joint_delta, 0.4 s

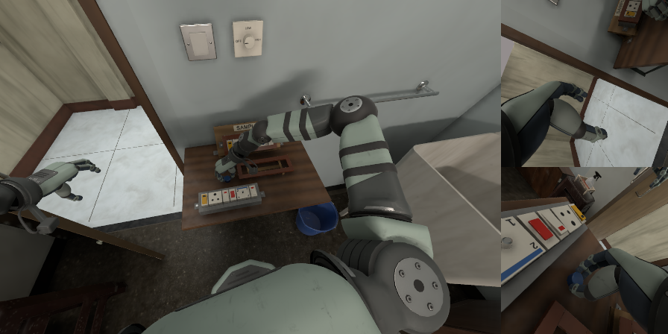R joints 105 29 54 96 23 -18 -98, 492 -46 859, 1 0 -100, 13 99 0, 19, tips 13 20 105, 20 52 105, 5 51 106, -8 34 51. L joints 169 23 -29 126 -28 1 -63, 479 322 1041, 32 7 -94, -83 50 -25, 66, tips 12 0 104, 19 -79 105, 5 -79 105, -9 -34 55. Torso joints 708. Base. Head -19 54. Camera 123 -23 1432, 55 -19 -81, -32 -95 0

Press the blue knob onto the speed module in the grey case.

R525509504518507496511485t501519495i499492497m500491496r500501497 L501500499501500500499501t500500500i500500500m500500500r500500500 B500500500
